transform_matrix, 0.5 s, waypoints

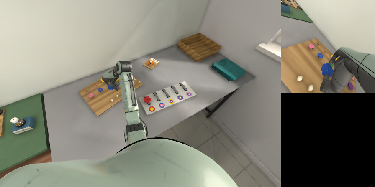R 519 438 61, 0 1 -100, 20 98 1, 25, tips 22 25 129, 22 86 131, 8 54 76, -13 52 67. Base. Head 24 54. Camera 97 30 741, 54 24 -81, 41 -91 0
matrix: -0.980 0.199 0.003 0.519 0.199 0.980 0.010 0.438 -0.001 0.011 -1.000 0.061; gripper: 0.025; thumb: 0.022 0.025 0.129; index: 0.022 0.086 0.131; middle: 0.008 0.054 0.076; ring: -0.013 0.052 0.067
base: 0.000 0.000 0.000
head: 0.420 0.944

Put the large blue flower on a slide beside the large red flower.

matrix: -0.959 0.283 -0.006 0.597 0.282 0.959 0.003 0.254 0.006 0.001 -1.000 0.063; gripper: 0.010; thumb: 0.021 0.030 0.127; index: 0.023 0.078 0.128
